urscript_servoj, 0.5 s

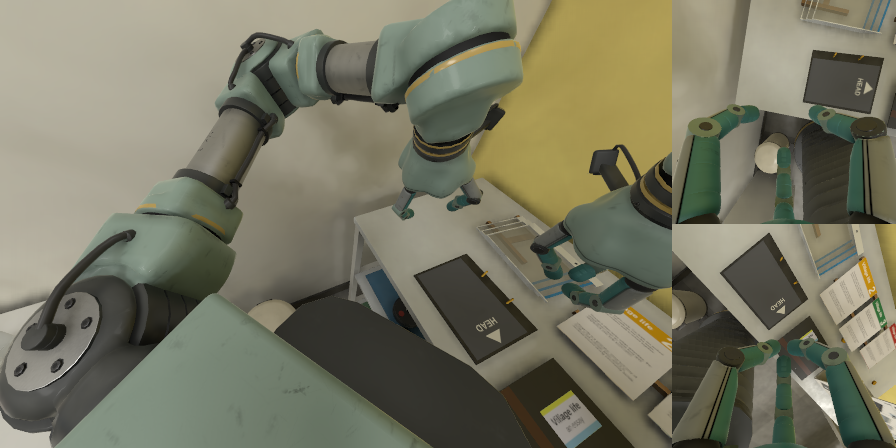R joints 136 31 -106 130 -97 101 -19, 364 -149 1075, 21 -17 -96, -23 -97 12, 11, tips 0 -14 147, 11 6 146, -11 6 146. L joints 103 23 -72 127 -140 131 -34, 425 51 1071, 43 -6 -90, 1 -100 8, 64, tips 0 40 146, 34 -20 146, -35 -20 147. Torso joints 308. Base. Head 31 49. Camera 92 40 1339, 56 34 -76, 51 -86 0
servoj([2.3730, 0.5437, -1.8582, 2.2610, -1.6947, 1.7616, -0.3327]) # right
rq_move(236) # right
set_thumb([0.000, -0.014, 0.147]) # right
set_index([0.011, 0.006, 0.146]) # right
set_middle([-0.011, 0.006, 0.146]) # right
servoj([1.8022, 0.3980, -1.2488, 2.2118, -2.4453, 2.2904, -0.5865]) # left
rq_move(140) # left
set_thumb([0.000, 0.040, 0.146]) # left
set_index([0.034, -0.020, 0.146]) # left
set_middle([-0.035, -0.020, 0.147]) # left
set_torso([0.308])
set_base([0.000, 0.000, 0.0000])
set_head([0.5383, 0.8549])

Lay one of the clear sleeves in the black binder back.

servoj([2.3727, 0.5428, -1.8582, 2.2603, -1.6945, 1.7617, -0.3326]) # right
rq_move(235) # right
set_index([0.012, 0.007, 0.146]) # right
set_middle([-0.011, 0.007, 0.146]) # right
servoj([1.8019, 0.3988, -1.2487, 2.2120, -2.4451, 2.2901, -0.5868]) # left
set_index([0.035, -0.020, 0.146]) # left
set_middle([-0.034, -0.020, 0.146]) # left
set_base([0.001, 0.001, 0.0307])
